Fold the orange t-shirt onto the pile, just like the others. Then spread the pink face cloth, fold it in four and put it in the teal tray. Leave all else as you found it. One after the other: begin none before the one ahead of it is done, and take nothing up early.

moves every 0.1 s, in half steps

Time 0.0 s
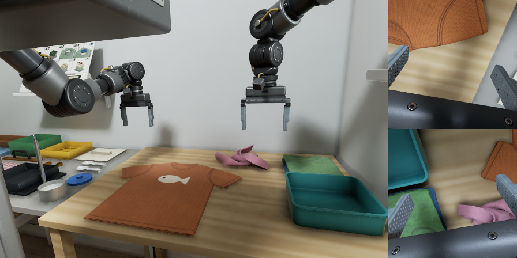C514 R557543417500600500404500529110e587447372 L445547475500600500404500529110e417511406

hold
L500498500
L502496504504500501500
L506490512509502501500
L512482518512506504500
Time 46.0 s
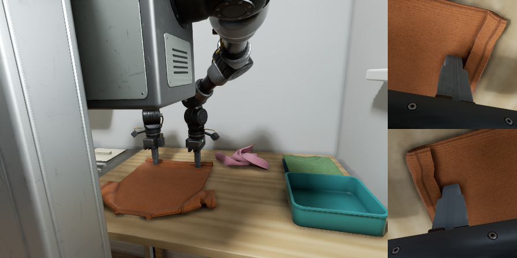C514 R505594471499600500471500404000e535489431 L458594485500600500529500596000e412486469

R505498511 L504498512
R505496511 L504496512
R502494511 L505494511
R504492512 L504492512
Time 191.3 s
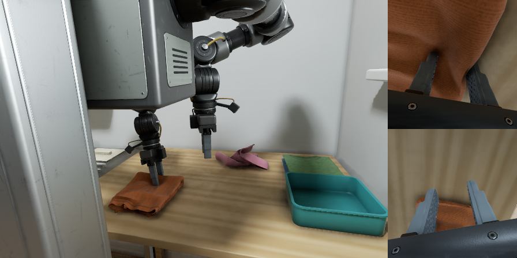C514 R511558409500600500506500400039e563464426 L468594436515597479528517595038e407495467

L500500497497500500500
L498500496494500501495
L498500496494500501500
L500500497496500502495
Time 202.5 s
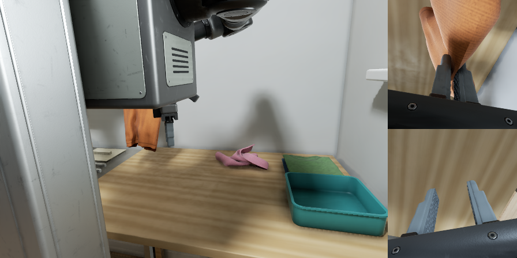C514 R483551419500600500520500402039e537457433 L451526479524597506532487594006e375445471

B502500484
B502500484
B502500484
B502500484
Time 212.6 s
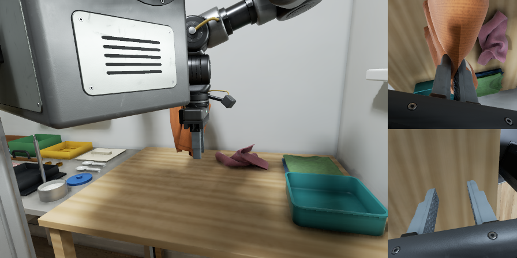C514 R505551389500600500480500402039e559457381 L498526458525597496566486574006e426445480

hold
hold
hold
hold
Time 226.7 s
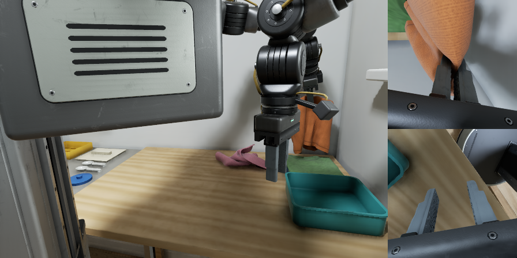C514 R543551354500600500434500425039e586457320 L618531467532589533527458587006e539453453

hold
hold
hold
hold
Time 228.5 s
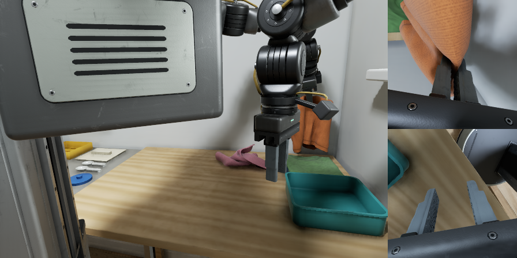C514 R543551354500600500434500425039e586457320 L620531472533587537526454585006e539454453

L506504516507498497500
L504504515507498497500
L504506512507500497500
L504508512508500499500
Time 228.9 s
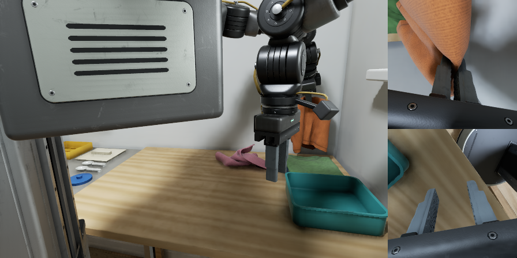C514 R543551354500600500434500425039e586457320 L621533475534584542525449582006e539456453

L504510512508500499500
L503512510508500496500
L501516508508500496500
L499516504507500497500
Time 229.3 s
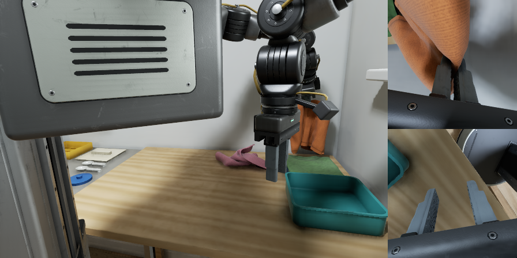C514 R543551354500600500434500425039e586457320 L621536477536581546524444579006e540458453

L500514500506500499500
L497512493
L495510487
L494508481
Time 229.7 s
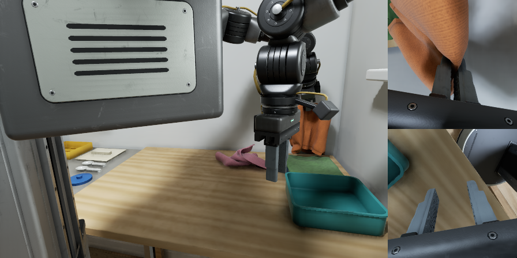C514 R543551354500600500434500425039e586457320 L621539475536580548524442578006e540460452

L491506474
L491506471
L490506469
L492508467e503496492
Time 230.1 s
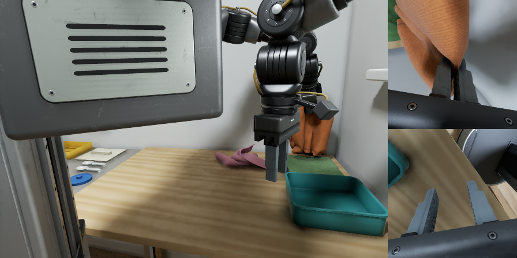C514 R543551354500600500434500425039e586457320 L619540469536580548524442578006e540460452

L492508470e506498492
L492508473e505502493
L491512474e505504493
L493510475
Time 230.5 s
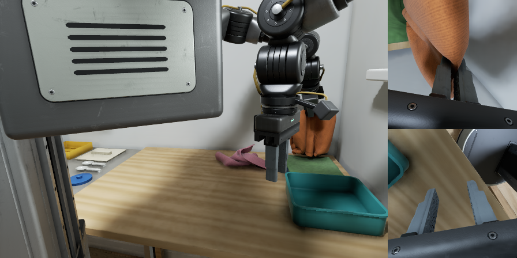C514 R543551354500600500434500425039e586457320 L617543463536580548524442578006e541460451

L491510474
L491512474
L491512474
L492512477
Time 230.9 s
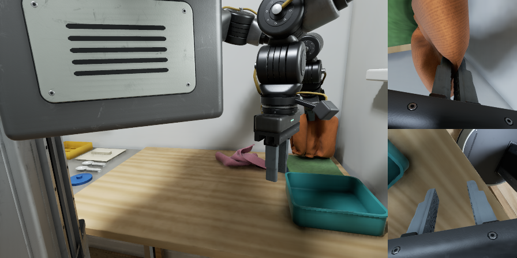C514 R543551354500600500434500425039e586457320 L615545457536580548524442578006e542462449

L493512475
L493512475
L495514477
L493514478
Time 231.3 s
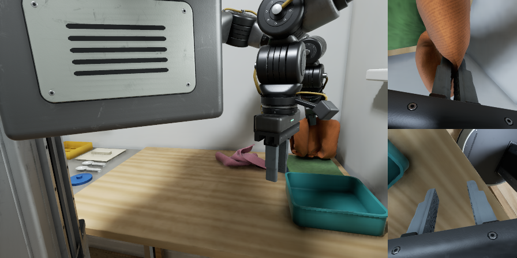C514 R543551354500600500434500425039e586457320 L614548452536580548524442578006e543463447

L492516477
L493516478
L494516481
L492516480
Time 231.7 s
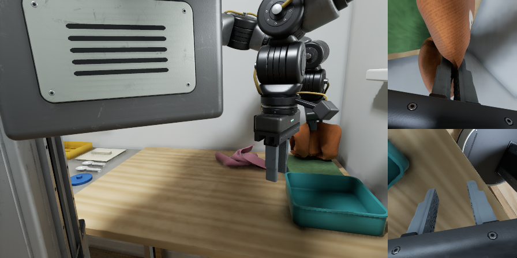C514 R543551354500600500434500425039e586457320 L613552448536580548524442578006e544466445

L493516478
L495516479
L494518481
L494516484
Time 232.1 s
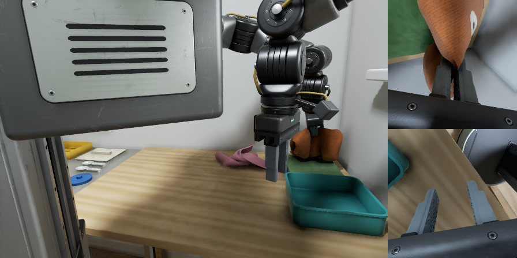C514 R543551354500600500434500425039e586457320 L611556443536580548524442578006e545469443

L494516484
L494518484
L494518484
L496516485
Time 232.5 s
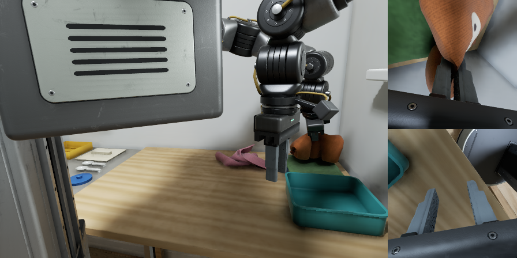C514 R543551354500600500434500425039e586457320 L610560440536580548524442578006e546472441

L495516487e504506491
L495516487e504504491
L496516488
L496516488
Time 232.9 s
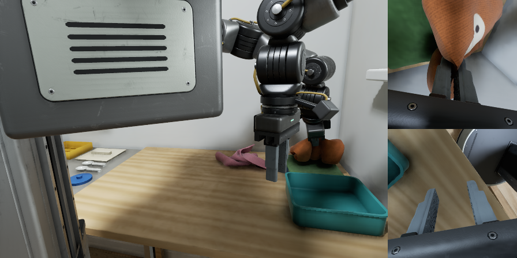C514 R543551354500600500434500425039e586457320 L609563437536580548524442578006e547474439

L497516490
L497514490
L497514490
L497514490
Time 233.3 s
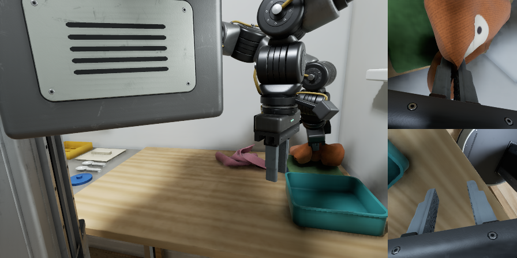C514 R543551354500600500434500425039e586457320 L609567435536580548524442578006e547476437

L497514490
L499512492
L497512493
hold
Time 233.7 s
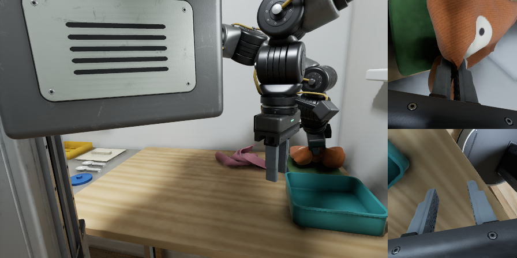C514 R543551354500600500434500425039e586457320 L608570433536580548524442578006e548479435

hold
hold
hold
L498504496
L496508495
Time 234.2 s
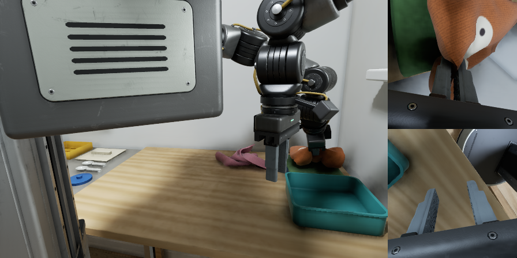C514 R543551354500600500434500425039e586457320 L608570433536580548524442578006e548479435

L495510494
L493510493
L494510491
L494512491
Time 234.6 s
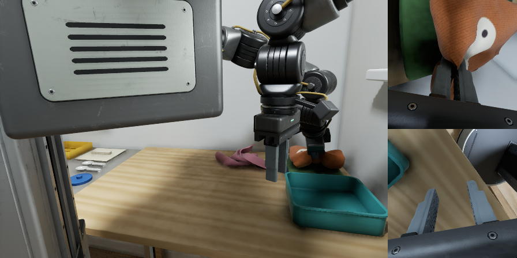C514 R543551354500600500434500425039e586457320 L607573431536580548524442578006e548481434

L493514493
L493516493
L494516491
L494516491
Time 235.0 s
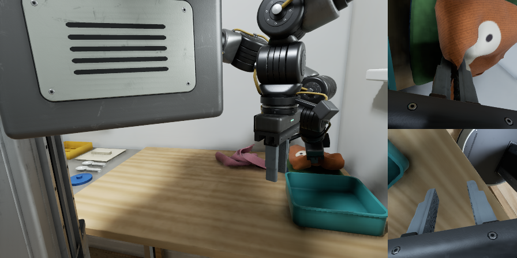C514 R543551354500600500434500425039e586457320 L605576429536580548524442578006e548483433

L493516493
L495516494
L496516495
L496514495
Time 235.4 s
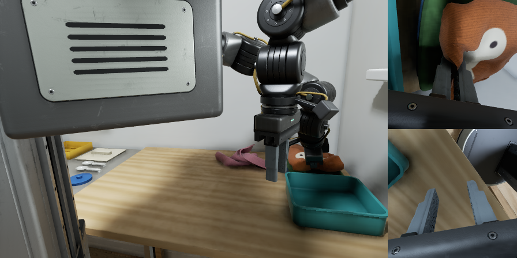C514 R543551354500600500434500425039e586457320 L604580428536580548524442578006e547486432

L496514492
L497514493
L498512496
L498510496
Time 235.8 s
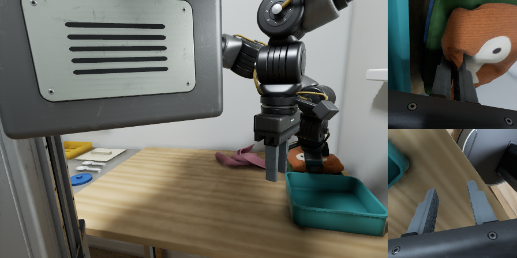C514 R543551354500600500434500425039e586457320 L604582427536580548524442578006e547488431

hold
L498504499
L498504499497500500500
Le502494501
hold
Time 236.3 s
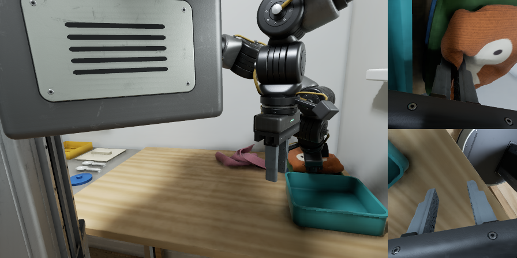C514 R543551354500600500434500425039e586457320 L604583427537580548523442578006e547488430

hold
L499506502499500502510
L499506502499500502516
hold
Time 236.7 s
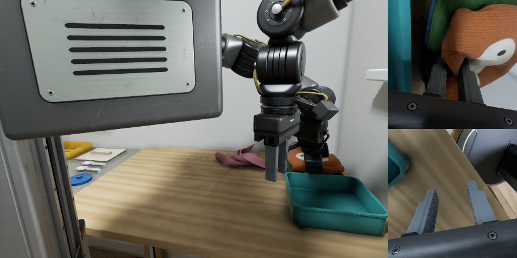C514 R543551354500600500434500425039e586457320 L604583427536580548524442578021e547488430

L499504502499500502509
L500502503499500502500
L500500503
hold
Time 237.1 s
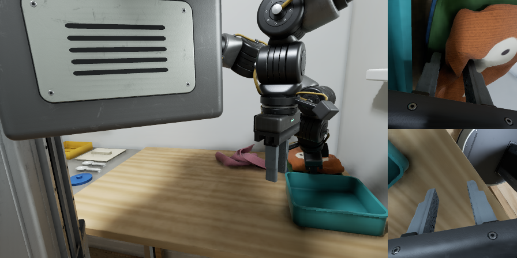C514 R543551354500600500434500425039e586457320 L604583427536581547524443579030e547488430

L499498502
L498494496
L497490490497500500503
L495486487
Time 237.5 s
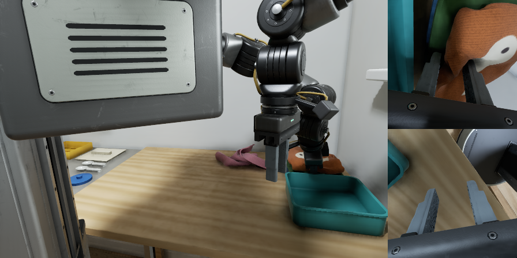C514 R543551354500600500434500425039e586457320 L603582426536581546524444579030e548487431

L493484485
L493482483497500500500
L492480484496500502500
L494480488
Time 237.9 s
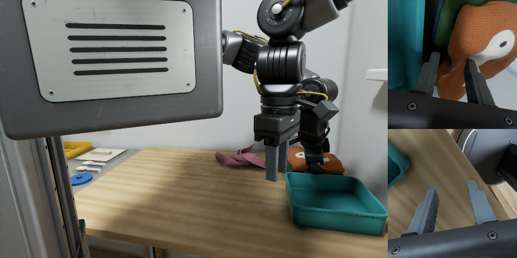C514 R543551354500600500434500425039e586457320 L602578423535582545525446580033e548484431

L493480490497500500500
L492478494494500501500
L494478498493500503500
L493476500492498504500
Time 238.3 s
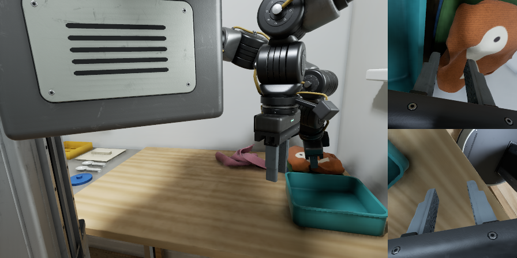C514 R543551354500600500434500425039e586457320 L600573421534584542525449582033e548481434

L492476501490500503500
L490478500490500503500
L490476500490500503500
L489478502492500501500e494472523
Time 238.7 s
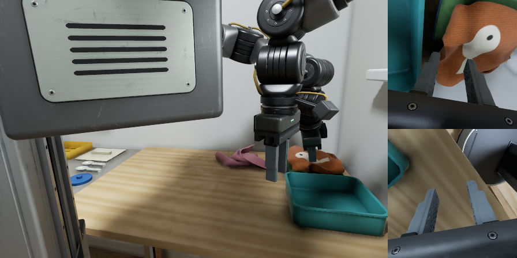C514 R543551354500600500434500425039e586457320 L598568421532588536526455585033e546477440

L490480503493500503500e497470515
L490480503493500503500e496468517
L489480502493500503500e493472520
L490482503493500503500e492482519
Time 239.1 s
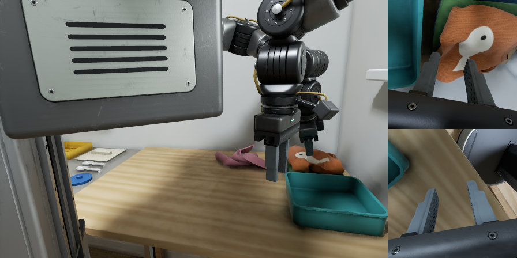C514 R543551354500600500434500425039e586457320 L596563422531590531527460588033e545470444

L493486503493500503500e492488514
L496492502
hold
hold
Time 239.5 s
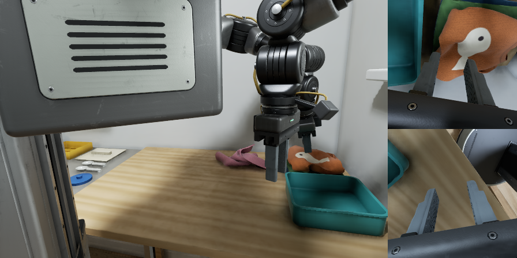C514 R543551354500600500434500425039e586457320 L595561422530591528527463589033e544469446

hold
L504500512496500499505
L508500527490500500512
L508502537486500500500
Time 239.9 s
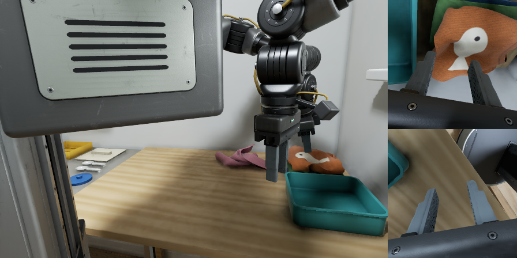C514 R543551354500600500434500425039e586457320 L596561426530592524527468591045e542469450

L509502539486500500509
L511502543484502498500
L514502542482502497509
L514504542481500499500
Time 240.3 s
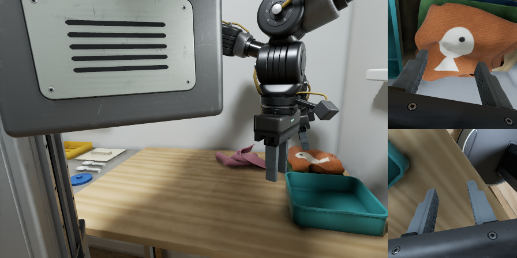C514 R543551354500600500434500425039e586457320 L599562435531594512528479594062e534470460

L512506545481500499509
L512508545481502499500
L511508543482502497508
L512512538485500497500
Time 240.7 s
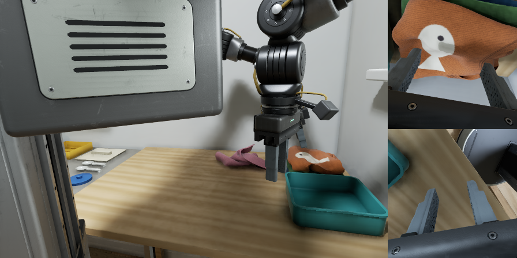C514 R543551354500600500434500425039e586457320 L601564445532595499528492595079e528472466

L511518537488500499506
L510526534491500499500
L510528531494500498505
L508528527494500498500
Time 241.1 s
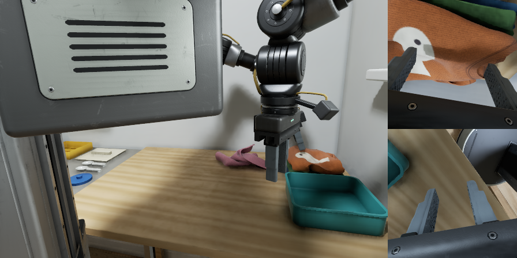C514 R543551354500600500434500425039e586457320 L604570452533594492529498596090e526476468

L507522522496500499500
L502512511497500500500
L500504503
hold
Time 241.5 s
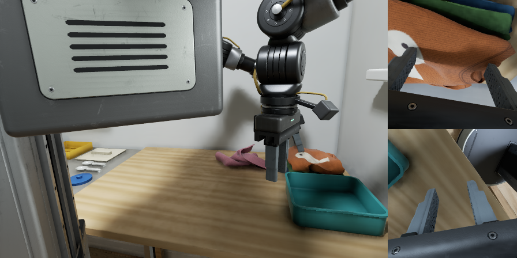C514 R543551354500600500434500425039e586457320 L604572455532594490529500596090e526479467

hold
hold
L501504498
L501510498e502502497
L498512499e504502498
